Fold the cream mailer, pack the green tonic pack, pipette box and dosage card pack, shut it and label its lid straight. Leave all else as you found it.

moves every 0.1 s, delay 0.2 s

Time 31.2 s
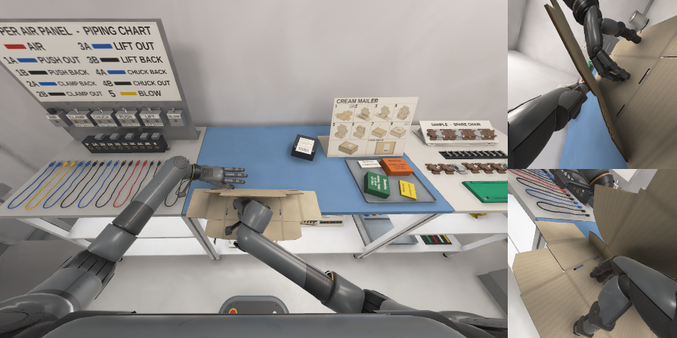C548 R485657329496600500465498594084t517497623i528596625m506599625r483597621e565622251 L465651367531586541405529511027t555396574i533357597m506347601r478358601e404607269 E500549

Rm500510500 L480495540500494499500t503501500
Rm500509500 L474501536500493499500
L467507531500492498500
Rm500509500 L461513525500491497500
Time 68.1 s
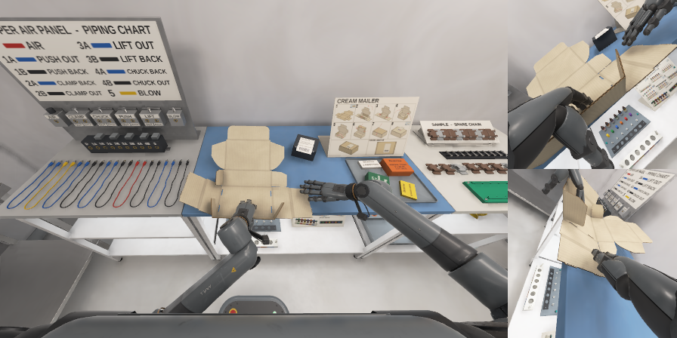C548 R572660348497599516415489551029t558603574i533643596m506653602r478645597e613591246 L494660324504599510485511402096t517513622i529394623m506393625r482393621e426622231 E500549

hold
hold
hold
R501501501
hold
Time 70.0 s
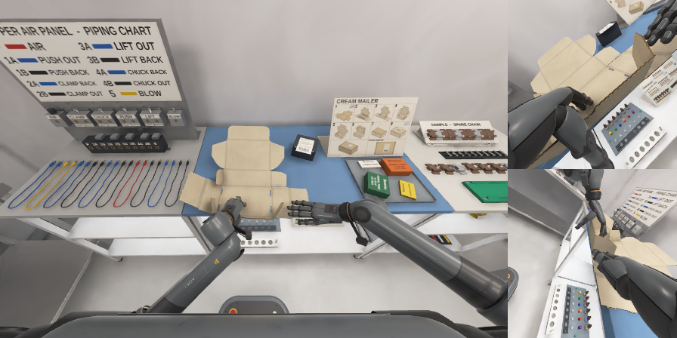C548 R551657322487599506408486538029t558603574i533643596m506653602r478645597e615588236 L482660328505599509482510402096t517513622i529394623m506393623r482393621e419620231 E500549

R469498531497492498500 Lt500501500
R467500524493491497500m500497503 Lm500499503
R466502515490490496500
R470505502487489496500m500501498 Lm500498502
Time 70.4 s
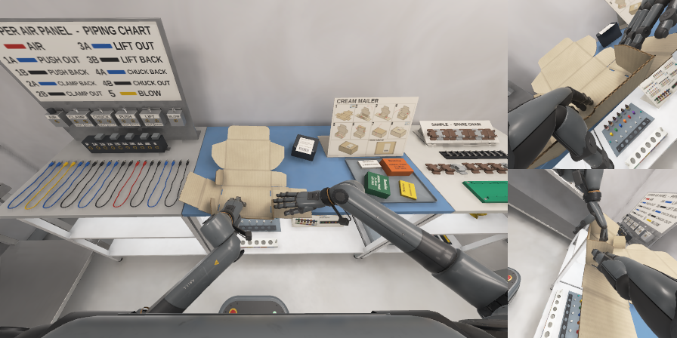C548 R540656332489599501404489527029t558603574i533643596m506653602r478645597e611593249 L482660328504599510482511402096t517513622i529394623m506394624r482393621e419620230 E500549

R477507492487490495500
R487506493492494497500
R497502499498499500500
R509496506504505502500 Lm500497501
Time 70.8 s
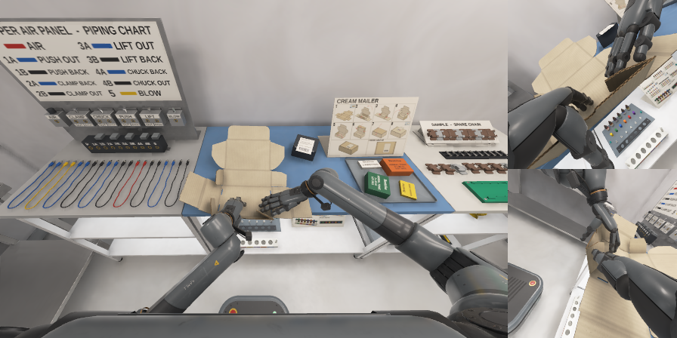C548 R529658331497598482401500513028t558603574i533643596m506653602r478645597e602596265 L482660328505599510482511402096t517513622i529394623m506394625r482393621e419620230 E500549

R519492511508509503500
R526492508509511504500i500499500
R528495504509512503500
R529499500509512501500 Lm500497501
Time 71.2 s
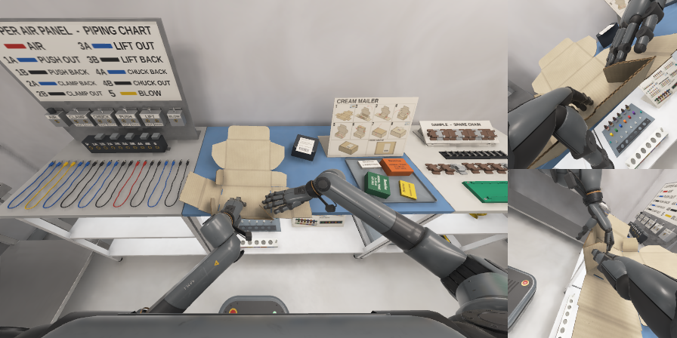C548 R534655333493599490403495522029t558603574i533643596m506653601r478645597e605595262 L482660328505599510482511402096t517513622i529394623m506394625r482393621e419620230 E500549

R528502501508512500500
R526506512506510499500 Lm500497501
R525510524505509498500i500500501
R524513531505508497500
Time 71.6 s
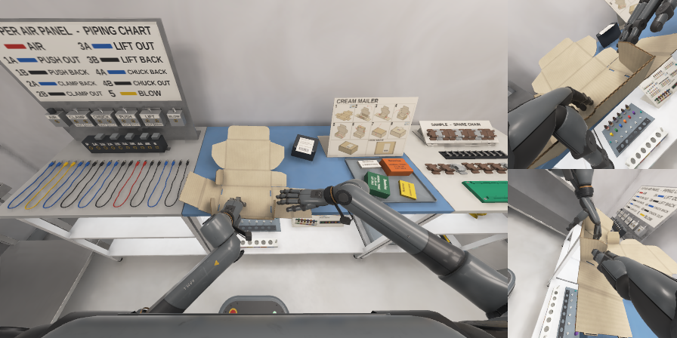C548 R546654333490599505408489538028t558603574i533642596m506653601r478645597e612592248 L482660328504599510482511402096t517513622i529394623m506393625r482393621e419620230 E500549

R523513533505508497500i500501500
R522512532505508497500
R520511528505508497500 Lm500501501
R512507517 Lm500502502
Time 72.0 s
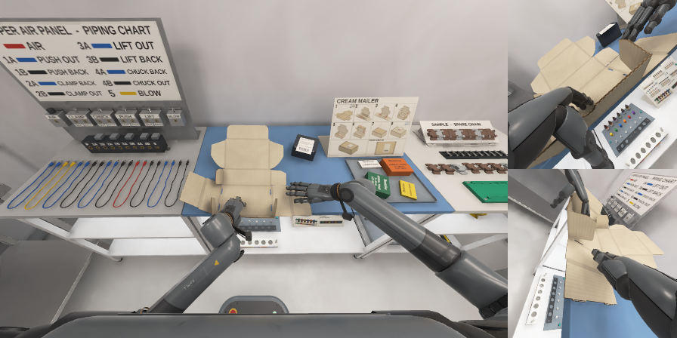C548 R557659345495599513413489549029t558603574i533643596m506653601r478645597e611593248 L482660328505599510482511402096t517513622i529394623m506390624r482393621e419620230 E500549

R504504507501501499500i500499500 Lm500503502
Lm500504502
hold
Lm500505502
